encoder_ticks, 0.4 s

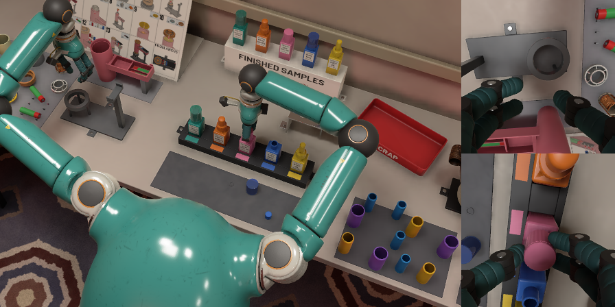R joints 142 51 -85 100 111 -87 69, 484 -22 113, 2 2 -100, 98 17 2, 20, tips 0 -19 145, 12 17 146, -12 18 146. L joints 150 108 -95 93 -74 109 97, 456 482 182, 0 0 -100, 17 98 0, 28, tips 0 23 146, 12 -22 147, -12 -22 146. Torso joints 278. Base. Camera -477 -301 1520, 52 18 -84, 35 -94 2
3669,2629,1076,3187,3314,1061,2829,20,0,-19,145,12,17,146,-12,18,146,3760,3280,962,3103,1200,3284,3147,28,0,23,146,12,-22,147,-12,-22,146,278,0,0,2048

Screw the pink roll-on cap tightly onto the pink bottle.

3722,2612,1002,3171,3349,1091,3437,5,0,-4,140,12,5,142,-12,7,142,3760,3280,962,3103,1200,3284,3147,28,0,23,146,12,-22,147,-12,-22,146,278,0,0,2048
